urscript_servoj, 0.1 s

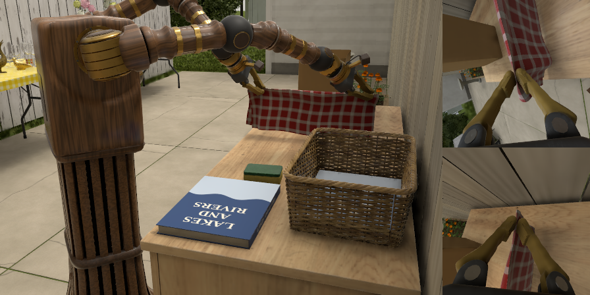R joints 102 5 16 34 122 17 100, 818 -266 984, 81 -11 -57, -54 -53 -66, 2. L joints 121 -6 48 90 75 57 50, 573 -21 985, 69 11 -72, -56 -55 -62, 2. Torso joints 391. Camera -156 -1282 1279, 40 86 -32, 90 -43 -3
servoj([1.7734, 0.0847, 0.2738, 0.5982, 2.1356, 0.2944, 1.7407]) # right
rq_move(249) # right
servoj([2.1177, -0.1116, 0.8436, 1.5686, 1.3052, 0.9965, 0.8764]) # left
rq_move(249) # left
set_torso([0.391])

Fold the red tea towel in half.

servoj([1.7732, 0.0865, 0.2748, 0.5982, 2.1360, 0.2948, 1.7391]) # right
rq_move(242) # right
rq_move(242) # left
